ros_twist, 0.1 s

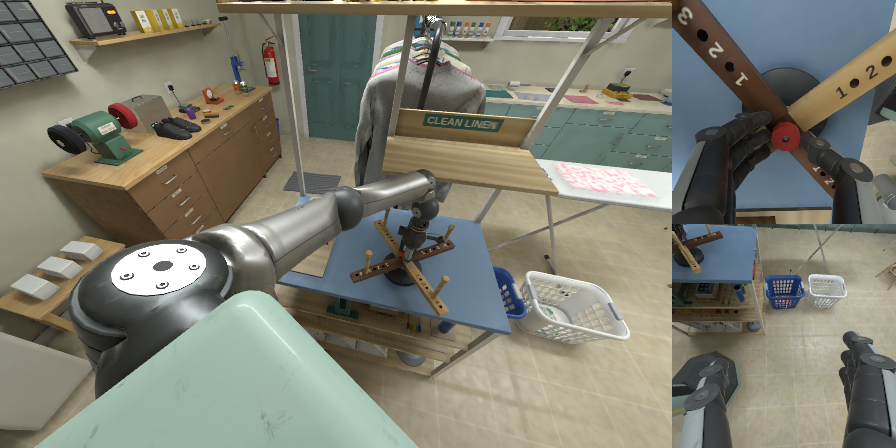R 308 -574 1181, 63 27 -73, 49 -86 11, 126, tips 0 -75 145, 23 74 147, 0 74 147, -23 74 147. L 657 191 938, 0 1 -100, -94 -35 -1, 32, tips 0 27 145, 23 -24 146, 0 -23 147, -23 -23 147. Base. Head 42 46. Camera 114 52 1614, 52 47 -72, 67 -74 0

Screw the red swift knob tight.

right_twist: {linear: {x: 0.000, y: 0.000, z: 0.000}, angular: {x: 0.00, y: 0.00, z: 0.00}}
right_gripper: {position: 0.126}
right_thumb: {thumb_x: 0.000, thumb_y: 0.000, thumb_z: 0.000}
right_index: {index_x: 0.000, index_y: 0.000, index_z: 0.000}
right_middle: {middle_x: 0.000, middle_y: 0.000, middle_z: 0.000}
right_ring: {ring_x: 0.000, ring_y: 0.000, ring_z: 0.000}
left_twist: {linear: {x: 0.000, y: 0.000, z: 0.000}, angular: {x: 0.00, y: 0.00, z: 0.00}}
left_gripper: {position: 0.015}
left_thumb: {thumb_x: 0.000, thumb_y: -0.075, thumb_z: -0.009}
left_index: {index_x: 0.000, index_y: -0.010, index_z: 0.000}
left_middle: {middle_x: 0.000, middle_y: 0.010, middle_z: -0.010}
left_ring: {ring_x: 0.000, ring_y: 0.011, ring_z: -0.010}
cmd_vel: {linear: {x: 0.000, y: 0.000}, angular: {z: 0.00}}
head: {pan: 0.00, tilt: 0.00}
